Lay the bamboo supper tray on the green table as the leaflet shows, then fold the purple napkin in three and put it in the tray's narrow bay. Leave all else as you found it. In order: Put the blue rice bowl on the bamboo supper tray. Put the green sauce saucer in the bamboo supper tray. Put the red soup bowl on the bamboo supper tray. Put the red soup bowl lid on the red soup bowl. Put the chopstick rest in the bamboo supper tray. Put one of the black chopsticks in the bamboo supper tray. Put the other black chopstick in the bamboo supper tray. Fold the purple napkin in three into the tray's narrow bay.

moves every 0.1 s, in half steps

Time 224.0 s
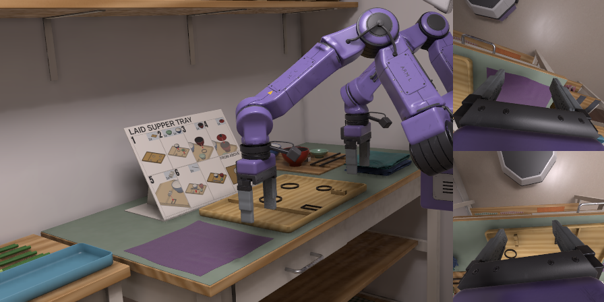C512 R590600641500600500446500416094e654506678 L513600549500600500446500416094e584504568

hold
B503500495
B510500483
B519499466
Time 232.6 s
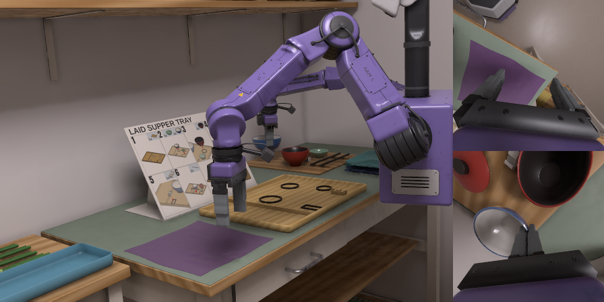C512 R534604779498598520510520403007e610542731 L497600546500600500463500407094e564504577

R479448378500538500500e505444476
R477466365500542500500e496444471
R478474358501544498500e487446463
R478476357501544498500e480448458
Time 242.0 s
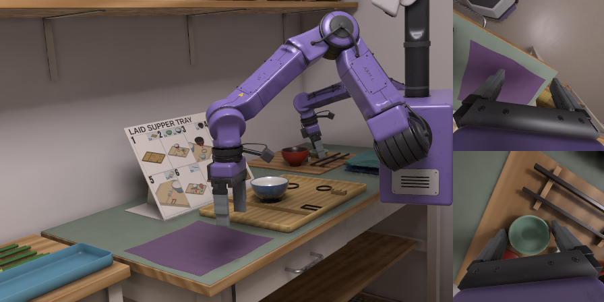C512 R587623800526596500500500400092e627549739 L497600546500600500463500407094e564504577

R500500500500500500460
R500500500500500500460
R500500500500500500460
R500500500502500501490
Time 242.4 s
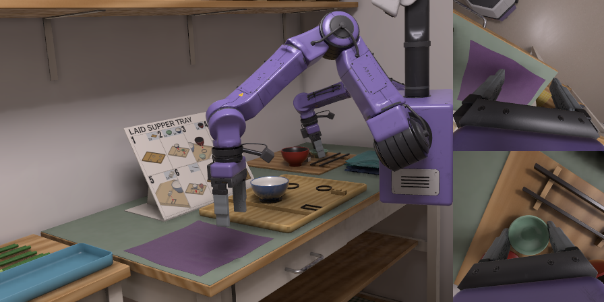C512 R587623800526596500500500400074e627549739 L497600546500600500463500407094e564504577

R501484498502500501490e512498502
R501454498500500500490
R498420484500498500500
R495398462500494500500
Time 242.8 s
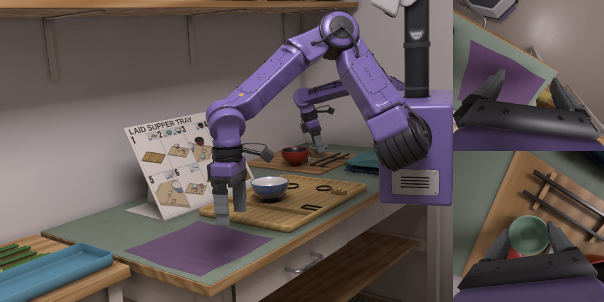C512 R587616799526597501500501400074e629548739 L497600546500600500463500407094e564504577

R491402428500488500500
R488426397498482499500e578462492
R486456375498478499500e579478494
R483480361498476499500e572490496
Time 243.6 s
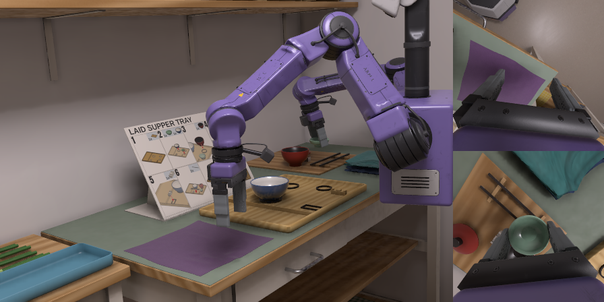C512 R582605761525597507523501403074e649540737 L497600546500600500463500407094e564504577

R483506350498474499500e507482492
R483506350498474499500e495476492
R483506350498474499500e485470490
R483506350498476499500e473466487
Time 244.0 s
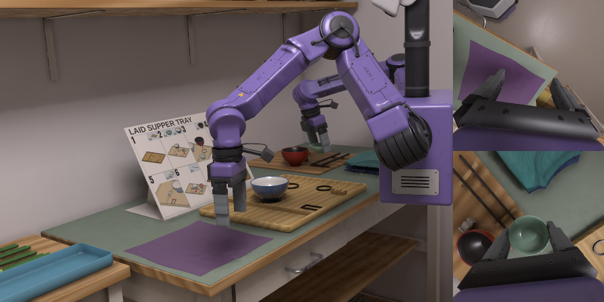C512 R579605738524597511536501407074e649537735 L497600546500600500463500407094e564504577

R482506352498476499500e461460485
R482506352498476499500e450456481
R483506350498474499500e440452477
R483506350498474499500e430452471
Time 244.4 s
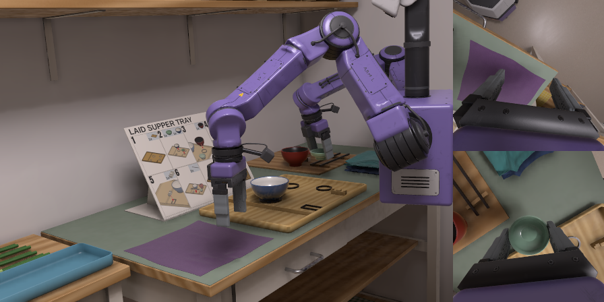C512 R576606716522596514549502413074e642530732 L497600546500600500463500407094e564504577

R483506350498474499500e421452465
R481508349496474500500
R483518361496476500500
R487540379496480500500
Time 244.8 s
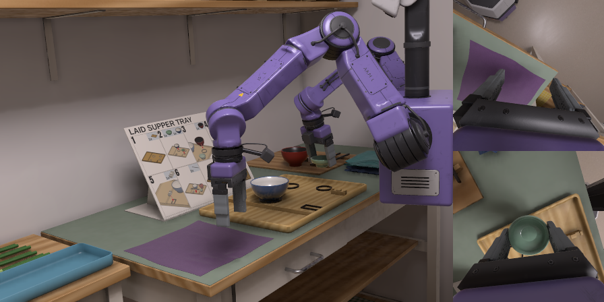C512 R573608693521596517560501420074e629522726 L497600545500600500463500407094e564504577

R492554411498484499500
R495560447e436510488
R497550473e460516499
R500532489e480516507
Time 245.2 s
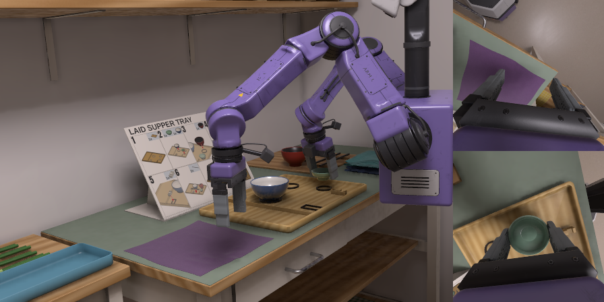C512 R572616685520596518564501423074e617521722 L497600545500600500463500407094e564504577

R501516496497500501500e492508503
hold
hold
hold
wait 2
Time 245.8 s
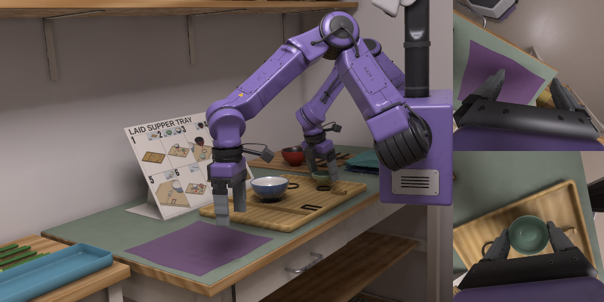C512 R572617684520597517564500423074e617522723 L497600546500600500463500407094e564504577

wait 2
R500516500503500499500
R500530500504500500500
R500536500504500500500
R500530500504500500500
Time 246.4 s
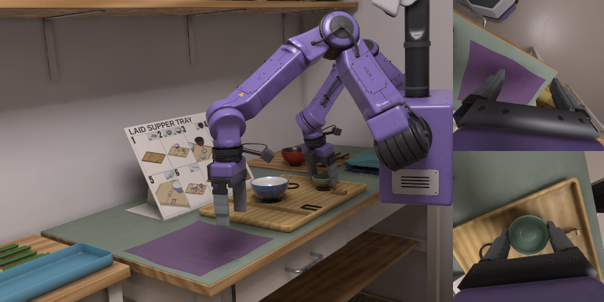C512 R572621685520596518564501423074e614523722 L497600545500600500463500407094e564504577

R500520500
R500510500502500501514
hold
hold
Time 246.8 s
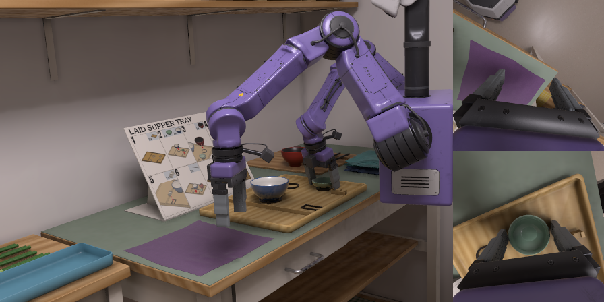C512 R572623685520596520564502423088e612523721 L497600545500600500463500407094e564504577

hold
R500494500
R500468500
R500436504e540480503
R495408524499506502500e567478511
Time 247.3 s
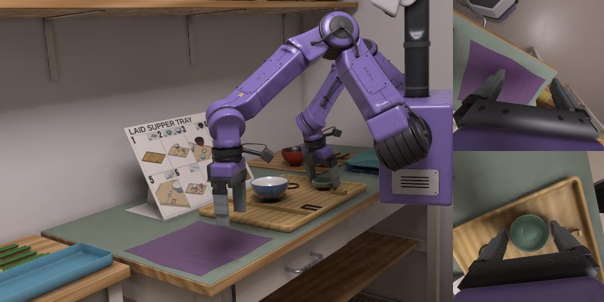C512 R572619685520596520564502423088e614522721 L497600546500600500463500407094e564504577

R492398548498512506500
R485414584498522510500
R479440614499530514500
R476464634501536515500e583534541
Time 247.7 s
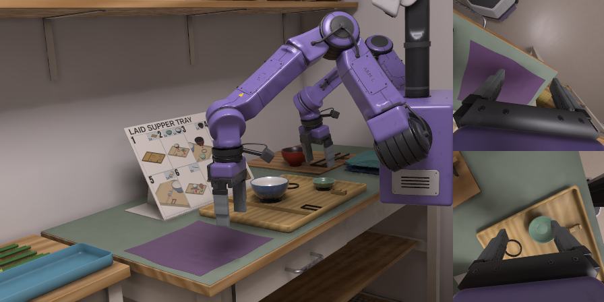C512 R570605695517597517556504417088e628521725 L497600545500600500463500407094e564504577

R474476644500538517460e572544541
R475482649502538518460e561546536
R474484651504538519460e550542530
R474484651504540517482e538538523
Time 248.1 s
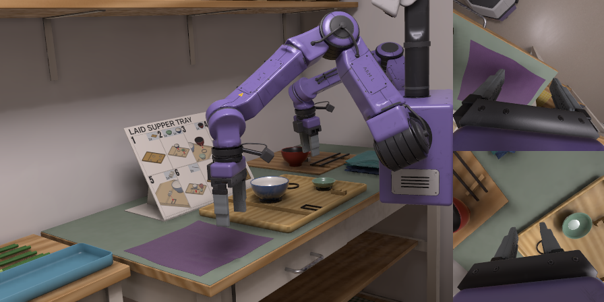C512 R566602717510599513538508408036e639528731 L497600546500600500463500407094e564504577

R473484653506540517500e527534519
R475484653506540517500e516528515
R476486651509540516500e506522511
R477494643509538516500e496520509
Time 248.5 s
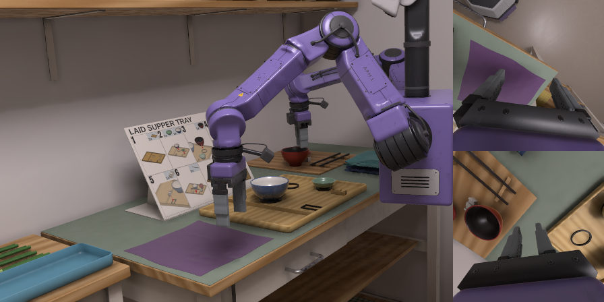C512 R561599740504599514516513402030e642532734 L497600546500600500463500407094e564504577

R480506629509534514500e490518509
R485522593507524509500e490518509
R492534555
R498530523503506503500
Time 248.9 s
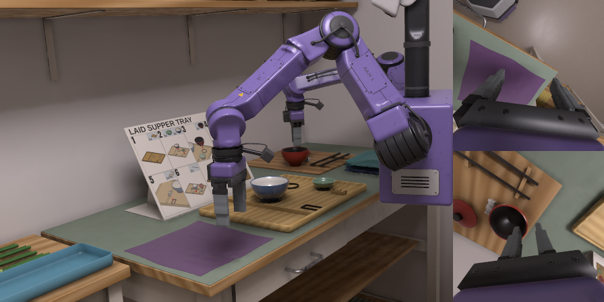C512 R559601757501599517501517401030e640535735 L497600546500600500463500407094e564504577

R499520508
hold
hold
hold
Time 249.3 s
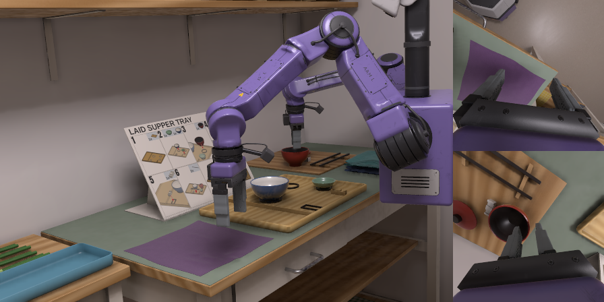C512 R558604758500598517500517402030e640536736 L497600545500600500463500407094e564504577

hold
R500526504
R502552507
R503566510
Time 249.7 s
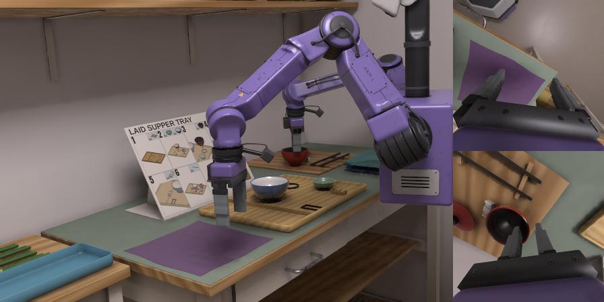C512 R559608758500598518500518402030e640537736 L497600545500600500463500407094e564504577

R500560511
R502542507
R500522504500502500500
hold
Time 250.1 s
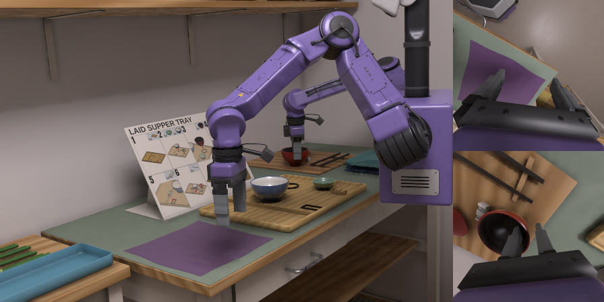C512 R559615759500598517500517402030e639539737 L497600546500600500463500407094e564504577

hold
hold
R500500500500500500470
hold
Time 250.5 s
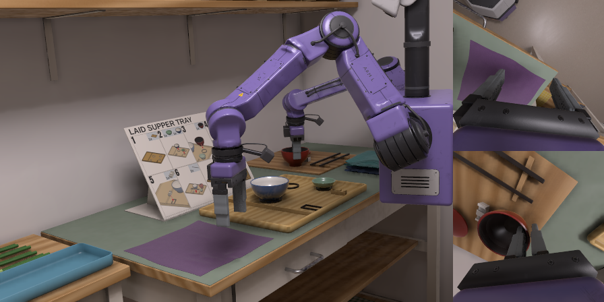C512 R559615760501598517499517402007e638539737 L497600546500600500463500407094e564504577

hold
hold
R501496498
R500472496e507498498
R497446486
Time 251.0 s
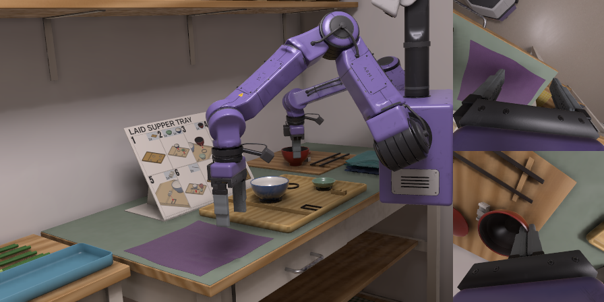C512 R559613759501598517499517402006e639539737 L497600546500600500463500407094e564504577

R491438451
R484446414
R478464384e484458481
R476476368e474456477
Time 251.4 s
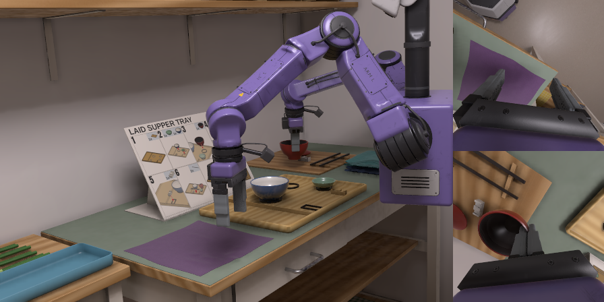C512 R556605747500598518499518402006e638534734 L497600545500600500463500407094e564504577

R476486362e467456474
R477488360e458452469
R475490360e452452464
R475490360e447452460
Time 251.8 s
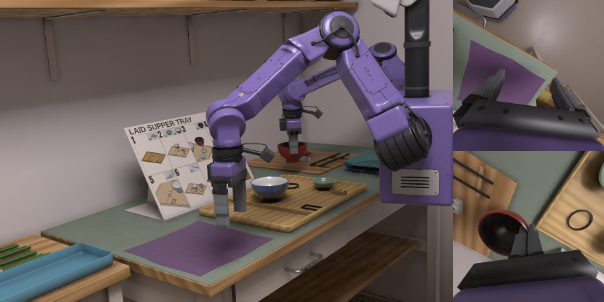C512 R552603725501598518499518402006e632526730 L497600546500600500463500407094e564504577

R476492358e443452454
R476490358e439452448
R476490358e436456443
R475492360e435460441
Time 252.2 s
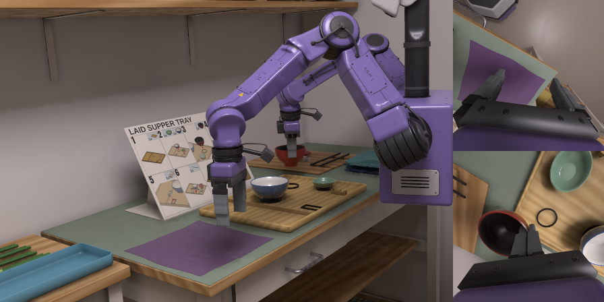C512 R548602703501598518499518402006e623519722 L497600546500600500463500407094e564504577

R477498367e435468441
R479506382
R485520417
R491532451
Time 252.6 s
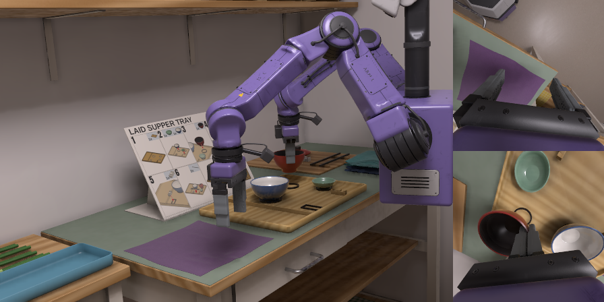C512 R545603686501598518499518402006e613514713 L497600545500600500463500407094e564504577

R497528480
hold
hold
hold
hold
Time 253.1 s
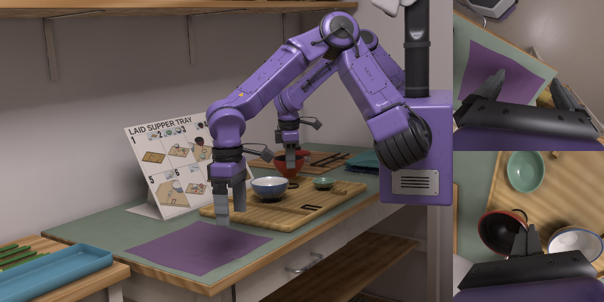C512 R545606685501598517499517402006e610515712 L497600545500600500463500407094e564504577

hold
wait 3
R500516500
R499532502
R499542502
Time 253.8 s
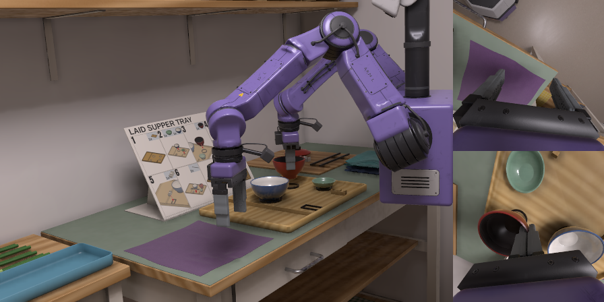C512 R545608685501598517499517402006e610515712 L497600545500600500463500407094e564504577

R500542500
R500534500e485514505
R500526500
hold
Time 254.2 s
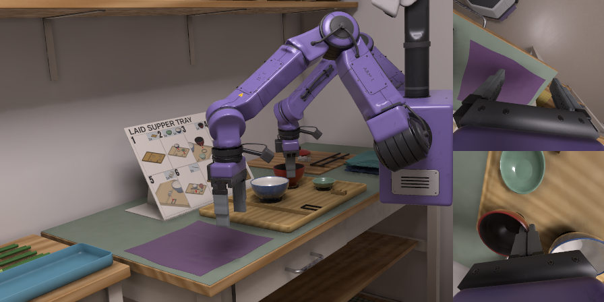C512 R545614685501598517499517402006e607517712 L497600545500600500463500407094e564504577

R500508500499500502520
hold
R500500500500500500500
R500500500
